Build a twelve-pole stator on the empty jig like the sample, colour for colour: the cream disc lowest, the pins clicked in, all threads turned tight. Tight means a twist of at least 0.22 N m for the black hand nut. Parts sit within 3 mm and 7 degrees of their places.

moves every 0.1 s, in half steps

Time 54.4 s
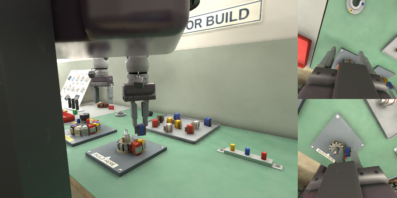C510 R487544382501600500597499526023e485418385 L439540458500600500591500460071e426436408

hold
hold
hold
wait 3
R500500498
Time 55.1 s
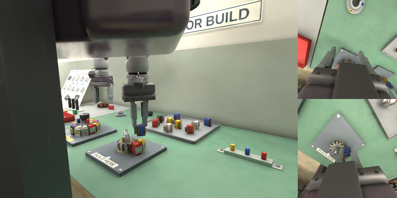C510 R487544381500600500596500526023e485418385 L440540458500600500591500460071e426436408

hold
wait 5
R500500500
R498504502
R498508502
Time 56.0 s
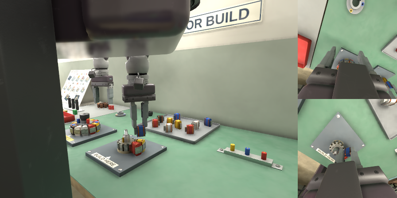C510 R487545382500600500596500526023e485419386 L440540458500600500591500460071e426436408

R498510500
R500510498
R500508496
R500508498
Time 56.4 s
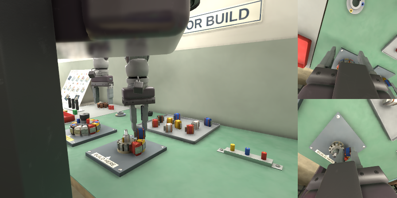C510 R487547382500600500596500526023e485421387 L440540458500600500591500460071e426436408

R500510498
R500510498
R500510498
R500510498
